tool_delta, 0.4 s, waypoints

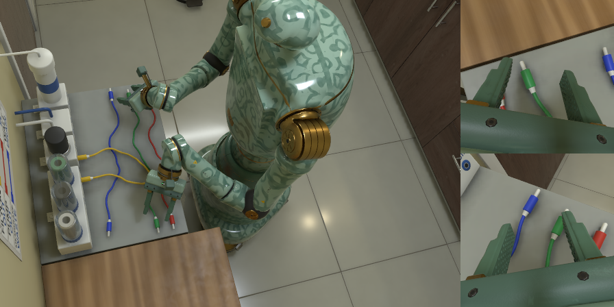R -121 1437 878, -59 68 43, 62 3 79, 56. L -1 1441 476, -20 69 -70, -96 0 28, 56. Base. Camera 1511, 14 89 43, 99 -15 0

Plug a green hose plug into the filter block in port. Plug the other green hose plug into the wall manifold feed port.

R493522512483501515500 L494500506509500492500 B500500500
